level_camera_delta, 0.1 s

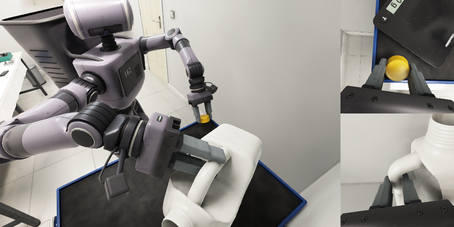R 57 242 140, 94 30 -19, -34 90 -27, 24. L 120 486 502, 18 89 -41, -92 1 -39, 46. Camera 546, -4 67 74, 100 6 0

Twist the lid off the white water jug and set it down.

R499495501501500497476 L497516498500500500490
